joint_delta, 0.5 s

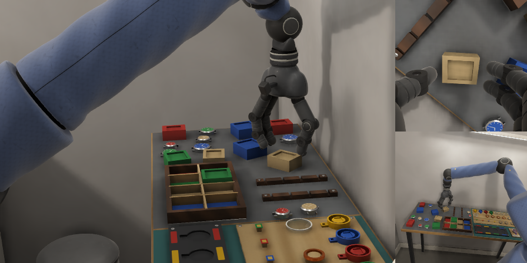R joints 126 19 -128 91 -65 33 60, 838 -103 58, 0 0 -100, -14 99 0, 69, tips 0 -47 176, 15 45 178, -15 45 178. Torso joints 415. Base. Camera -157 -1076 550, 58 75 -32, 78 -62 -5

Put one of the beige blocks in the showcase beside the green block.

R484502501504507483506490t500505500i500495500m500495500 B500500500
